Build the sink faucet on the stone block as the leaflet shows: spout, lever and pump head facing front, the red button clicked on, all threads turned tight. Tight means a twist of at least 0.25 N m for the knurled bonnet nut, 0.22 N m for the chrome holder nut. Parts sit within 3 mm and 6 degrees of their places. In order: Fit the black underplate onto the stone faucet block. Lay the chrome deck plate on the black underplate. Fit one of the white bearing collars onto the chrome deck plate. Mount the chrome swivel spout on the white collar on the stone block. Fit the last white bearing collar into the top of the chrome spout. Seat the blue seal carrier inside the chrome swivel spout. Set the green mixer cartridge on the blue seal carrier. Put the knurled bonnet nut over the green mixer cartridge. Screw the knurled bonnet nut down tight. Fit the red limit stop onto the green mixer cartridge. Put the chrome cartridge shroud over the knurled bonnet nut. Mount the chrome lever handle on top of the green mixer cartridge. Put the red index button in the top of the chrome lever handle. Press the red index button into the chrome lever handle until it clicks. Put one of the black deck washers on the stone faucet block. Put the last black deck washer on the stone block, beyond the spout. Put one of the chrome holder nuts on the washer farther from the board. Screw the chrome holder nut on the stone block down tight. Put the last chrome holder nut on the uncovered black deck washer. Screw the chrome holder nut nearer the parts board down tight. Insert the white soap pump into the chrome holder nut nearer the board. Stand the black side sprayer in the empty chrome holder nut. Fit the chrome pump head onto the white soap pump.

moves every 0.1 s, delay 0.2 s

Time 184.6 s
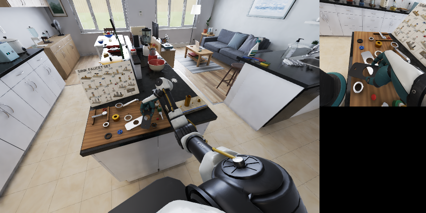C542 R470630372494589455401500513026t515518624i516574625m506545563r489543556l478542551e524610321 E467542

hold
hold
hold
hold
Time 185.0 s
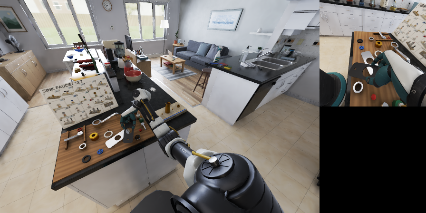C539 R448631365501589455400500497026t515518624i516574625m506545563r489543556l478542551e509611324 E458538

hold
R509494506500504500500
R519490515500508500500
R531486525500512500500
R537484530500515500500
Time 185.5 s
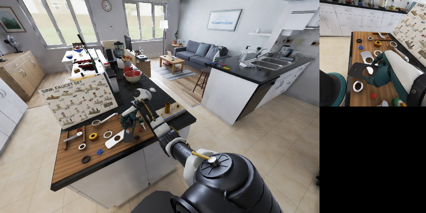C539 R450630367500589455400500500026t515518624i516574625m506545563r489543556l478542551e511611324 E458538

R541482533500517500500
R541482533499518500500
R542482533499518500500
R542484533500518501500
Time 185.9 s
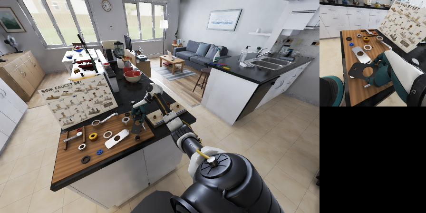C539 R466624381489589455403501524026t515518624i516574625m506545563r489543556l478542551e529606331 E458538

R542487534500518501500
R543492535500518500500
R542495534500518500500
R543498534500518500500
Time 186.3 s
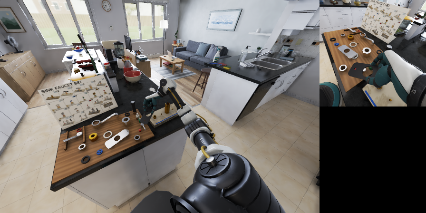C539 R481619394479588458411500545026t515518624i516574625m506545563r489543556l478542551e541600333 E458538

R543498534500518500500
R543498534500518500500
R541498533500518500500
R539498531500517500500
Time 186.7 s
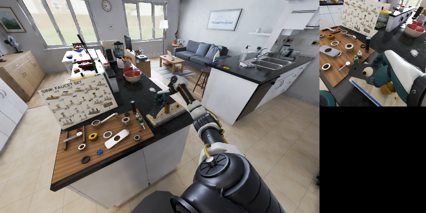C539 R497619409469588464425500566026t515518624i516574625m506545563r489543556l478542551e551594335 E458538

R531498524500513500500
R522498516500509500500
R511498507501505500500
R503498501
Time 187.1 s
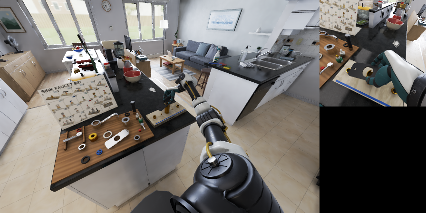C539 R512619421462588471440501580026t515518624i516574625m506545563r489543556l478542551e553588337 E458538

hold
hold
R500498498
hold
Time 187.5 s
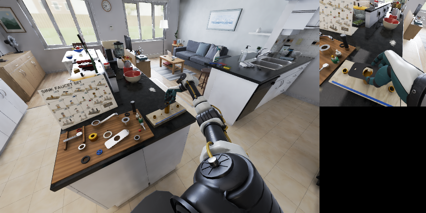C539 R513619423461588473443500582026t515518624i516574625m506545563r489543556l478542551e553587337 E458538

hold
R491498492497501504500
R482498486494501509500
R473498480491501514500
R470498478490500516500
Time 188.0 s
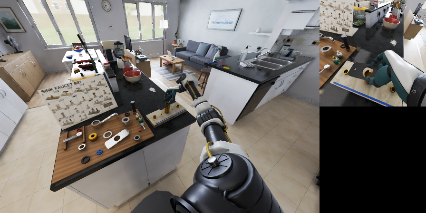C539 R511619421457586471443500582026t515518624i516574625m506545563r489543556l478542551e553588337 E458538

R473499479491500515500
R480498484493500511500
R490498491496501506500
hold
